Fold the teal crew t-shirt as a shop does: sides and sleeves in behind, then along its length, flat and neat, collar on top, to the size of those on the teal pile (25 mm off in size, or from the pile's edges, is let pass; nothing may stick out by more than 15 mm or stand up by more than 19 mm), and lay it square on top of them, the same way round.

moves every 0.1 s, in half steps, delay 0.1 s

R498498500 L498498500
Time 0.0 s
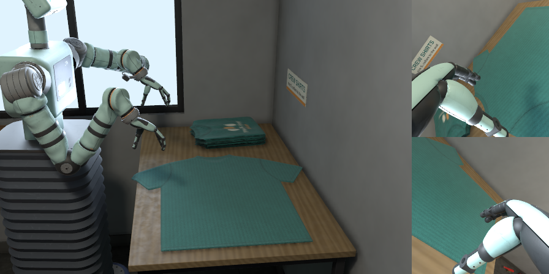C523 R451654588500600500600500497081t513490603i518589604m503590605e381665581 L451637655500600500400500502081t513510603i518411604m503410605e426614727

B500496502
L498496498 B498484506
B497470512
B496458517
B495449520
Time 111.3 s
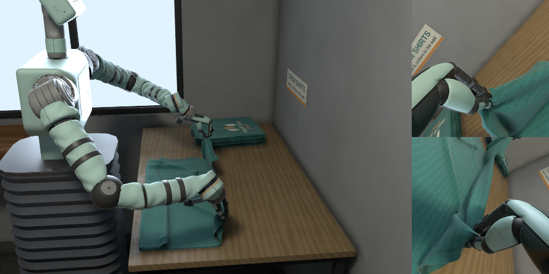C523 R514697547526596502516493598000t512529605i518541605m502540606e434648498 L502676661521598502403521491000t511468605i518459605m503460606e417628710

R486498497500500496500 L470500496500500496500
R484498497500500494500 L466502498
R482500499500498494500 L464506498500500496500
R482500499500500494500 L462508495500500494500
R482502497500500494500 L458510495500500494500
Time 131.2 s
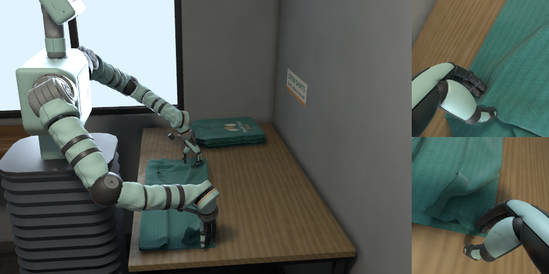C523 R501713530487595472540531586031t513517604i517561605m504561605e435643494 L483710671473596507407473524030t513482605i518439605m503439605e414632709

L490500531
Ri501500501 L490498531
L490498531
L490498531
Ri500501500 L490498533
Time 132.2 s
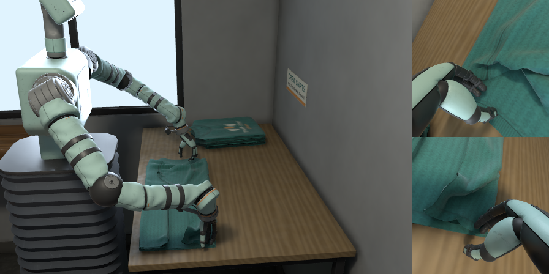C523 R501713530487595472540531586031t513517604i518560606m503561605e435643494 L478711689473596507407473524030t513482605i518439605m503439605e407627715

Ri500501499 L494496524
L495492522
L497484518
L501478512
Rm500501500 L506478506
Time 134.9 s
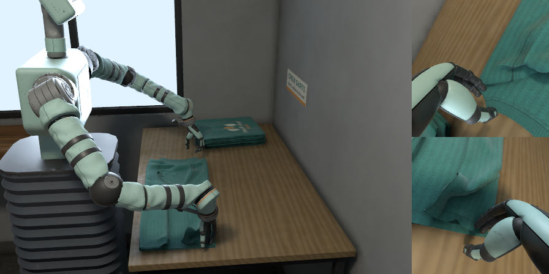C523 R501713530487595472540531586031t513517604i518561605m503561605e435643494 L486703693473596507407473524030t513482605i518439605m503439605e412623715

L505502484
L507504480
L507506478
Ri500500499 L507510478
L507514482
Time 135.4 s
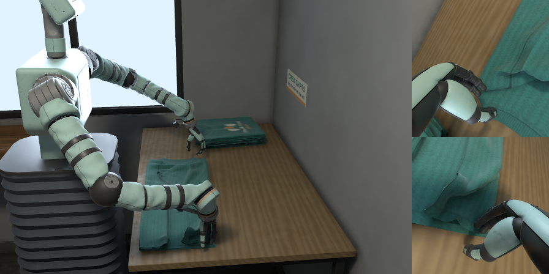C523 R501713530487595472540531586031t513517604i518560606m503561605e435643494 L488705688473596507407472524030t513482605i518439605m503439605e415626712

Ri500501499 L505516486
L501516490
Rm501501501 L498518494
L498518496
L498516498
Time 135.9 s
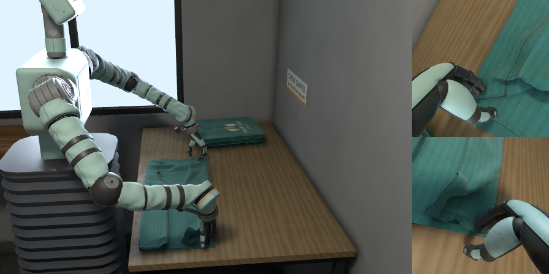C523 R501713530487595472540531586031t513517604i518561605m504561605e435643494 L489711686473596507407472524030t513482605i518439605m503439605e417630709

L498512498
Rm500501500 L498506498
hold
Ri500500501m499501500
hold
hold
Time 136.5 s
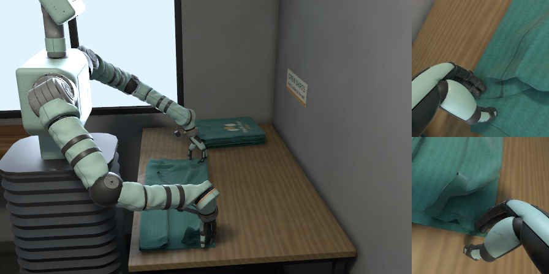C523 R501713530487595472540531586031t513517604i518561606m503561605e435643494 L489713685473596507407473524030t513482605i518440605m503440605e417631708

L498498502
L498498506
L495498508
L495498510
L495498510
L495498510i499499501
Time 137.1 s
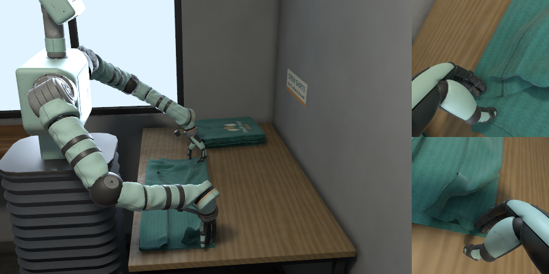C523 R501713530487595472540531586031t513517604i518561606m503561605e435643494 L488713687473596507407473524030t513482605i518440605m503440605e416630709

L495498510
L495498510
L495498508
Ri500500499 L496498506i500499500
hold
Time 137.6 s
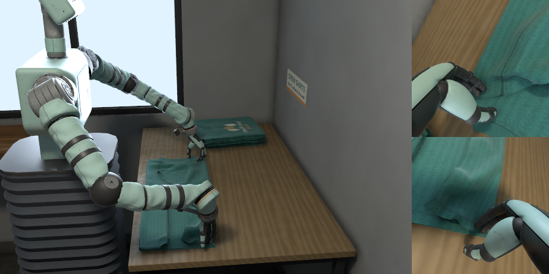C523 R501713530487595472540531586031t513517604i518561606m503561605e435643494 L488713690474596506407473524030t513482605i517439606m503440605e415630710

L498498502i500499499
hold
hold
hold
R498492500i500500501m500500501 L498484500
R498486500 L498472500
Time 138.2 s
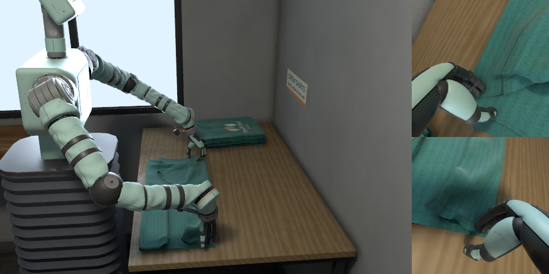C523 R501712530487595472540531586031t513517604i518561605m503561605e435643494 L487712690473596507407473524031t513482605i517439605m503440605e415629710

R498480500m500500501 L500466500i500501500
R498478500 L498462498500502500500
R498476498m500500499 L496464494498506498500
R498476498 L495466490498508496500
R498480500 L489468479498510494500
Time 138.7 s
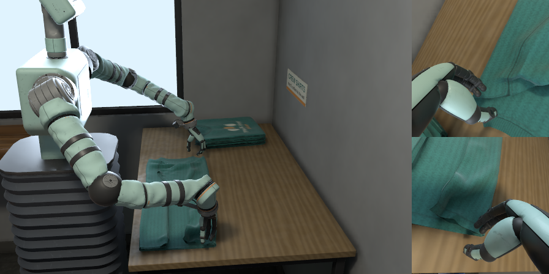C523 R501707530487595472540531586031t513517604i518561606m503561605e435641491 L487703689476597507407474528030t513482605i517440605m503440605e413624714

R500482500502498500500 L486468467496512494500
R500484500504494498500 L483468455496514494500
R498486500506492498500 L480468445496514494500
R498486502508492499500 L476470434496516494500
R498486504508492499500 L475474430496516494500
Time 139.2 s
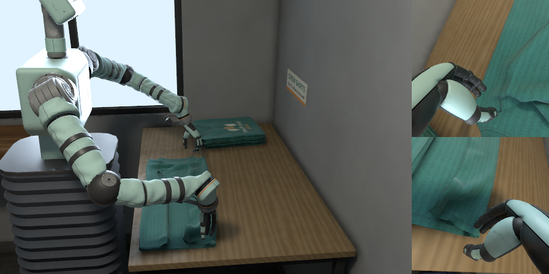C523 R501703530490596475535527590031t513517604i518561606m503561605e435639490 L483695676483598508411481541030t513482605i517440605m503440605e410622716

R500488506506492498500 L477480430497516492500
R499488508508492499500 L476484432495516492500
R501486510508492497500 L478488434494514496500
R501488512508492497500 L480492437496512498500
R501490514508490499500 L482492439496512496500
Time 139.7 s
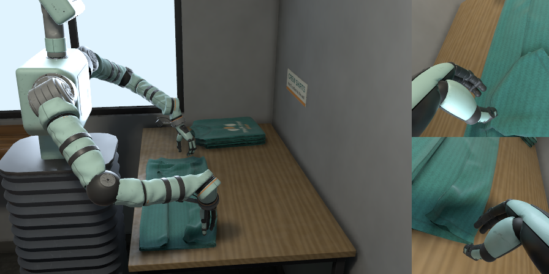C523 R501701533493598482529519594031t513517604i518561606m503561605e435639490 L478692657490599506416488553030t513482605i517440605m503440605e410625715

R501490514508490499500 L480492437496514496500
R501488516508492499500 L480494437496514496500
R501490518508492499500 L482494437496512496500
R503492518506492496500 L482494437496512498500
R503492518506492496500 L482494439496512498500
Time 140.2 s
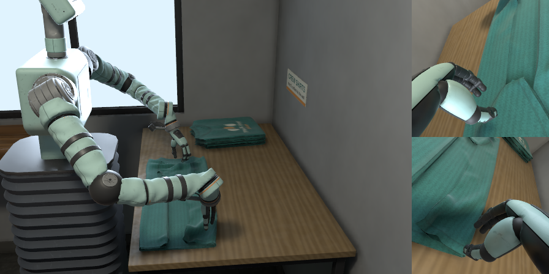C523 R503699538496599488521512597031t513517604i518561606m503561605e436640492 L473691640494600504423493563030t513482605i517440605m503440605e414631710

R501492518508492499500 L484494441496510496500
R501494520508492499500 L484494443496510496500
R503494520506492498500 L484496445496510498500
R503494520506494498500 L485496449498510498500
R503494520506494498500 L487496451498510496500
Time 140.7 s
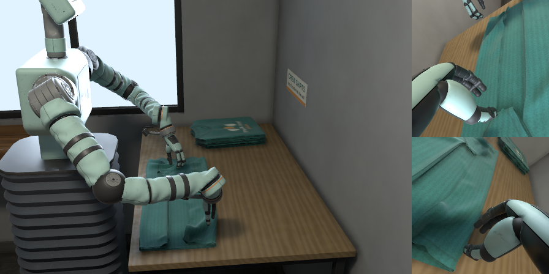C523 R504698543498600495514505599031t513517604i518561606m503561605e438641495 L470690624497600502429497571030t513482605i517440605m503440605e417637703

R503496518504494498500 L489496455498508496500
R501496516504494498500 L491496459498506498500
R501496516504496498500 L491496461496506498500
R501496516504496498500 L490498465498506498500
R501496512504496498500 L490498473498506498500
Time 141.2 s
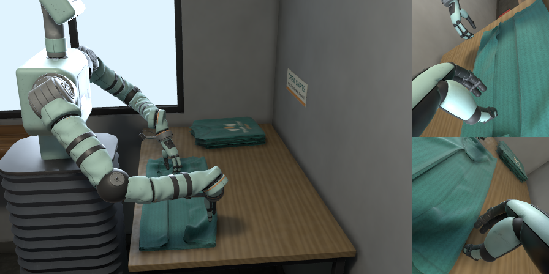C523 R505698548500600499509501600031t513517604i518561606m503561605e439642497 L468690613500600500434500575030t513482605i517440605m503440605e420641697

R500496506 L493496486
L496496496
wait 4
L498498502
hold
hold
B499499500
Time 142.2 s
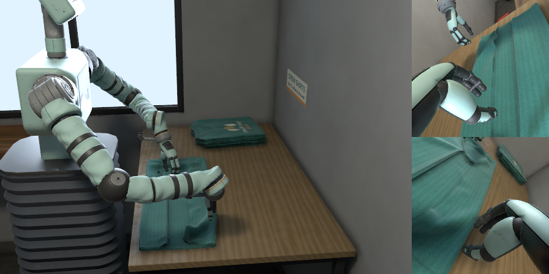C523 R505698549500600500508500600031t513517604i518561606m503561605e440642498 L467690611500600500435500576030t513482605i517440605m503440605e421642695

B495492500
L498498500 B489479499
B484470499
R493498486 B483470499
B487478499
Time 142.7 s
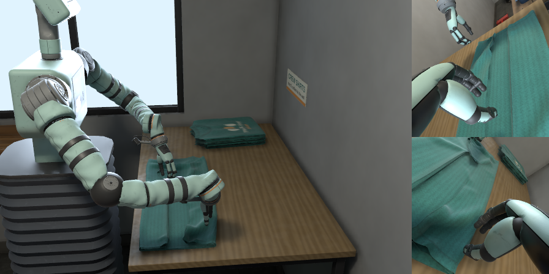C523 R499698537500600500508500600031t513517604i518561606m503561605e434642486 L462690598500600500435500576030t513482605i517440605m503440605e416643684

hold
hold
hold
hold
hold
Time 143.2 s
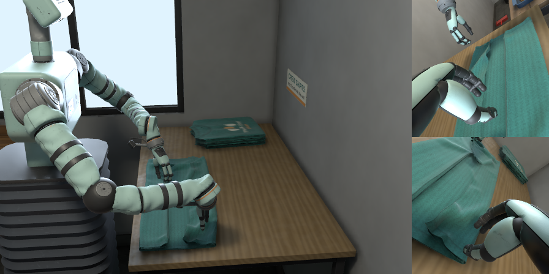C523 R499698536500600500508500600031t513517604i518561606m503561605e433642484 L461690598500600499435501576030t513482605i517440605m503440605e414642682

hold
hold
hold
hold
hold
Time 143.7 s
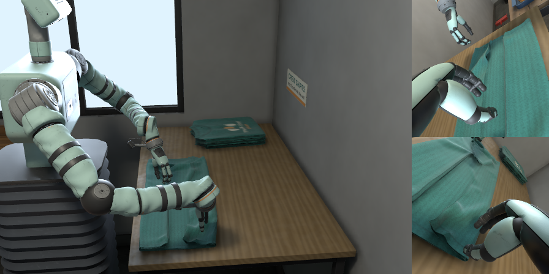C523 R498698534500600500508500600031t513517604i518561606m503561605e433642484 L461690596500600500436500576030t513482605i517440605m503440605e415642681

R498498504t500496500i500504499m500504500 L497498488500504500500t500504500i500496500m500495500
R498500502t500491500i500510499m500510500 L494498468500506500500t500510500i500490500m500490500
R498504502500498500500t500490500i500511500m500510500 L493498455500508500500t500510500i500489500m500490500
R498504502 L493498451500510500500m500493500
R498504504500498500500i500503500 L495502448500512500500
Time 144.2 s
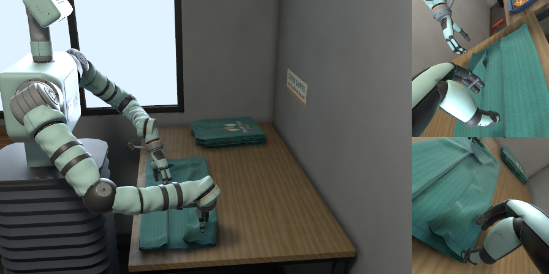C523 R498699535500600500507500600050t513509604i518571605m503570605e433642485 L460690588500600500440500580049t513491605i517429605m503430605e418644675

R499504508 L496504444500514500500
R499506508500496500500 L494506439500514500500
R500506506 L494508435500514498500
R498506508500498500500 L494510434498516498500
R498508508498498500500 L494512432498516500500
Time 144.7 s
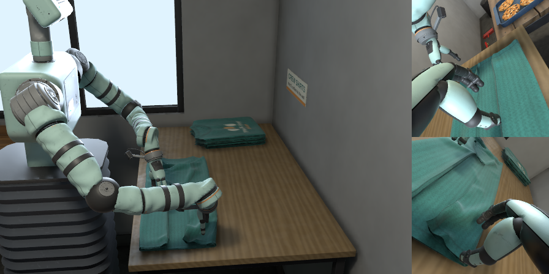C523 R499701537500600500505500600052t513507604i518571605m503571605e434643488 L459693570500600500452500588052t513493605i517428605m503429605e425647661

R500508506498496500500 L494514434500516500500
R499506508 L494514434500516500500
R499506508500498500500 L496514436500514500500
R499506508500496498500 L498516440498514500500
R498504508 L497518446498512500500
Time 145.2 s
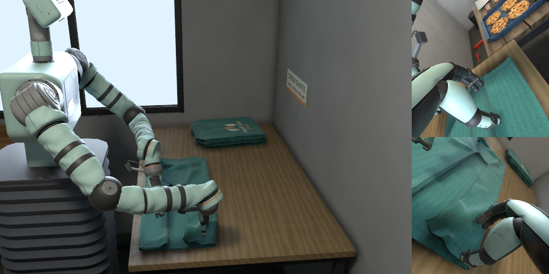C523 R499704539500600500502500600052t513507604i518571605m503571605e436644491 L459698552499600500466500594052t513493605i517428605m503429605e430646644

R498504508500498500500 L497522450498510498500
R499504508 L497522456500508498500
R500502506500498500500 L496522462500506500500
R498502506 L498520468498504500500
R498502504 L500514474498504498500
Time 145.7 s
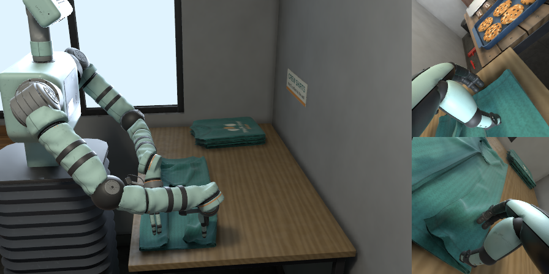C523 R499706540500600500500500600052t513507604i518571605m503571605e436644493 L458705540499600500472500596052t513493605i517428605m503429605e430646630

L499506486
hold
hold
hold
R498500506 L498502504
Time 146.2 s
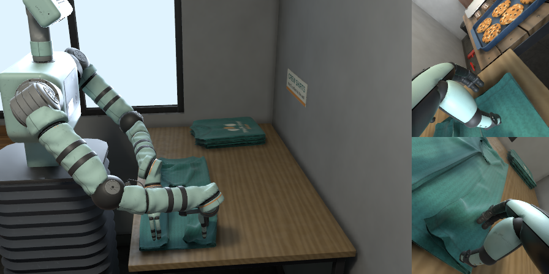C523 R499707540500600500500500600052t513507604i518571605m503571605e436644493 L459707538500600500474500596052t513493605i517428605m503429605e430646628

R497506510 L498508506
R497510512 L496512506
R497512514 L496514506
R497514512 L496516506
R498516508 L498516506
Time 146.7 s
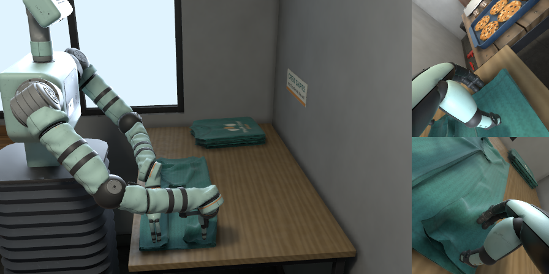C523 R499710543500600500500500600052t513507604i518571605m503571605e437645495 L458710539500600500474500596052t513493605i517428605m503429605e429647628

R498516506 L498516504
R498516502 L498514502e504494492
R498512502 L498512500e510490493
R498508502 L498510502e508492493
R498504502
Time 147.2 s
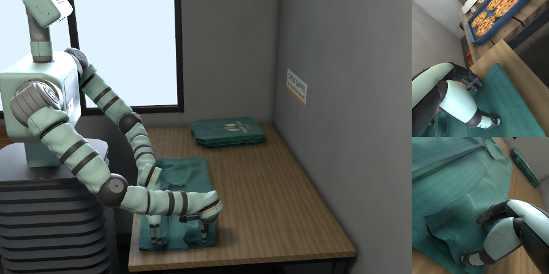C523 R499715543500600500500500600052t513506604i518571605m503571605e437646499 L458715539500600499473501596052t512493604i517428605m503429605e429646626

hold
hold
R500502502t500504500i500497500m500498500 L498504504t500497500i500504501m500502501
R500502504t500507500i500494500m500495500 L498504506t500494500i500506500m500505500
L498504508
R498502504i500495500m500496500 L497504510m500505500
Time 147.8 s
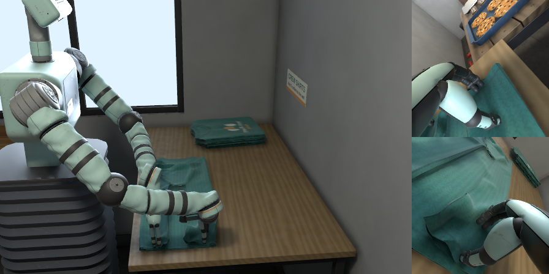C523 R499715544500600500500500600049t512507604i518569605m503569605e438646500 L458715539500600499473501596050t512492604i517429605m503430605e430646627

R498504506t500505500i500495500m500496500 L497504510t501495500i500505500m500505500
R498504506t500505500i500495500m500496500 L497504510i500505500
R498502504i500495500m500496500 L497504510t501496500m500505500
R498502504t501505500m500496500 L498504508t500496500i500505500m500504500
R498504506t501505500i500495500 L498504508t500496500m500504500
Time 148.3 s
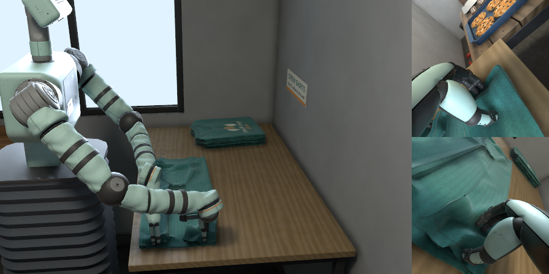C523 R499715545500600500500500600039t512511604i518563605m503563605e438646500 L458715541500600499474501596037t512486604i517435605m503436605e430646629

R498504506m500496501 L497504510t500496500i500504500m500504500
Rt500505500i500496500m500496501 L497504510t500496500i501504500m500504500
R498504504t500505500i500496500m500496500 L498504508t501496500m500504500
R498504506t500505500i500495500m500495500 L498504508t501496500i500504500m500504500
R498504506t500505500m500495500 L497504510i500504500m500504500
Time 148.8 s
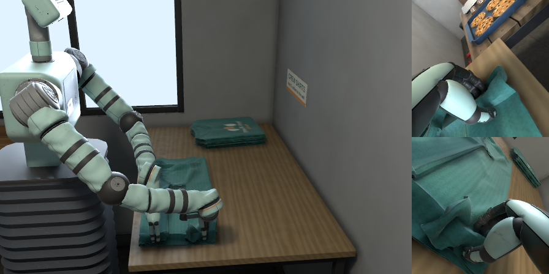C523 R499715546500600500500500600032t513513604i518558605m503558605e438646501 L457715542500600499474501596028t512481604i518440605m503441605e430647630

R498504504t500506500i500495500m500496500 L497504510t500497500m500504500
R498504504i500495500m500495500 L498504508t500497500i500504500m500504500
R498504506t500506500i500495500m500495500 L496504508t500497500i500504500m500504500
Rt500507500i500494500m500495500 L495504510t500497500i500504500m500505500
R496504504i500494500m500495500 L497504510t501497500i500505500m500505500
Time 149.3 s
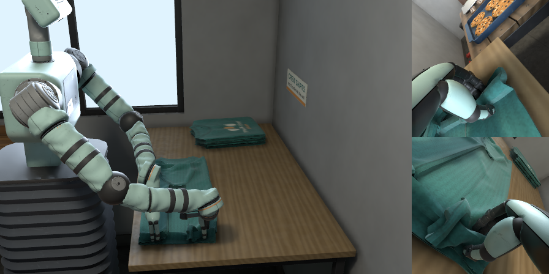C523 R499715548500600500500500600023t513516605i518552606m503551605e438646502 L457715544500600499474501596019t512476604i518443605m503446605e429647632

R496504504t500502500i500494500m500495500 L497504510t501497500i500505500m500505500
Ri500493500m500495500 Lt501497500i500505500m500505500
Ri500493499m500494499 Lt500496500i500505500m500506500
Ri500492498m500494499 Li500506500m500506500
Ri500492497m500494499 Lt500495500i500506499m500506499
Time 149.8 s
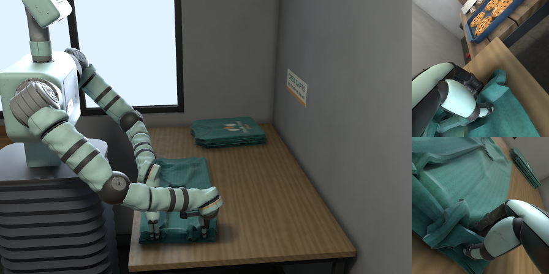C523 R499714548500600500500500600017t513516605i518545606m503546606e438646502 L457714544500600499474501596012t512474605i517448606m503451606e429647633

Rm500495500 Lt501495500i500507499m501501499
R498504500i499496499m500495500 Lt501494499i500507499
Rt500510499i499499500m500499499 Lt501498500i500505500
Rt501518497i498495498m500497498 Lt501491497i500506498m500505499
Rt502526493i498490495m501494496 Lt502483495i500510496m500507498
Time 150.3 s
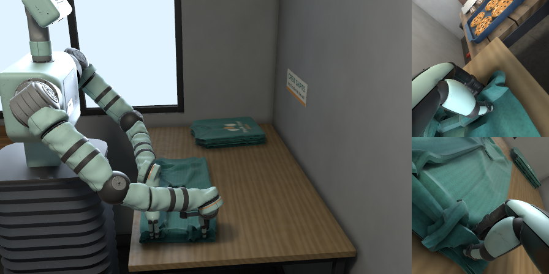C523 R499714549500600500500500600011t513517605i518540605m503541605e438646502 L457714545500600499474501596008t512473605i518452607m504452605e429647633

Rt502526493i499489495m501493497 Lt503478492i499514494m500509497
Ri499490495m501493497
Rt502524493 Lt503479492
Rt502525492i500489495m500494497
Rm500493497 Lm501507497
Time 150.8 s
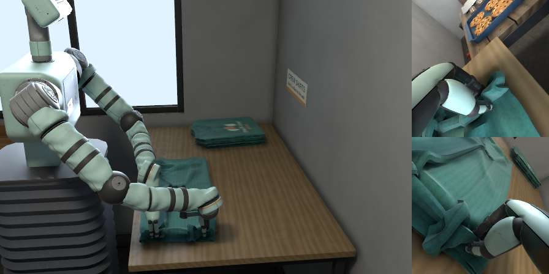C523 R499714548500600500500500600005t513520605i517538604m504539605e438646502 L457714545500600499474501596004t512471605i517454605m503455605e429647633

Ri498488494
R496496502 L500496504
R496488502 L498488506m500507497
R498480504t502525492m500493496 L498480506
R498472506 L498474506
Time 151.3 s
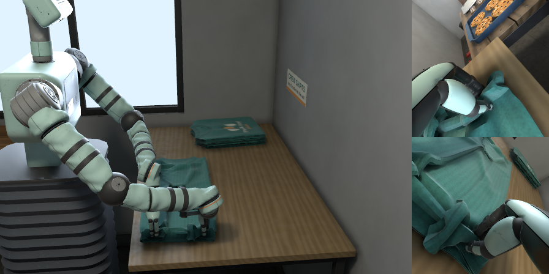C523 R499713549500600500500500600005t513521605i518538604m504539605e438646501 L457712545500600500474500596004t512471605i517454605m504455605e430647635

R496468506 L496470506
R496468506 L496468506t503479492
R498470506500498500500t502525492 L498470506
R498472506 L498472506
R498476504 L498476506
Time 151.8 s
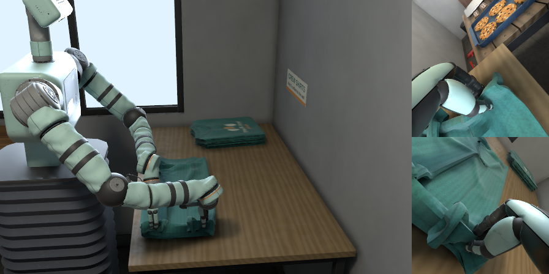C523 R499705550500600500499500600004t513522605i518539604m504539605e438645497 L456705547500600500473500596003t512471605i517454605m504455605e432645638

R498482502 L498482504
L498490502
R498494502
R498496502
hold
hold
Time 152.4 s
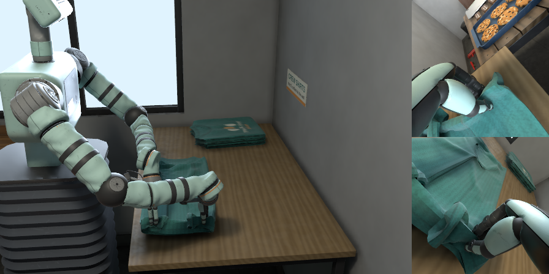C523 R499703550500600500499500600004t513522605i518539604m504539605e438644496 L457703547500600500474500596003t512471605i517454605m504455605e433644639

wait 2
R498484506 L498484506
R497470512 L497470512
R497458518 L499460518
R497452522 L499452522
R498448528 L498448526
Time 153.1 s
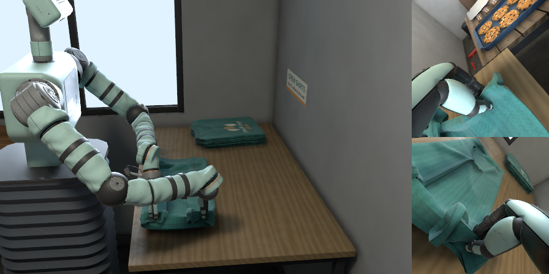C523 R499696553500600500499500600004t513522605i518539604m504539605e439642495 L457696550500600500473501596003t512471605i517454605m504455605e435642644

R498446532 L498446532
R496446534 L498446536
R498444538 L498446538
R497448542 L495448542
R497452544 L495452544
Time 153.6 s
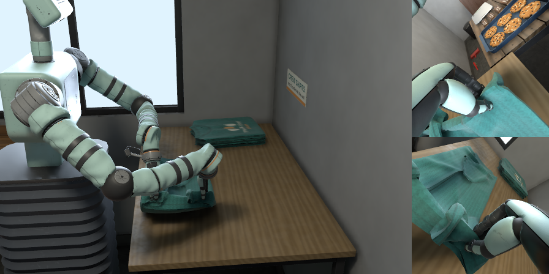C523 R499682562500600500499500600004t513522605i518539604m504539605e444637496 L456682559501600499473501596003t512471605i517454605m504455605e438635655

R497456542 L495458542
R495462540 L496464538
R496468534 L496470534
R496476528 L496476528
R497486516 L497486516
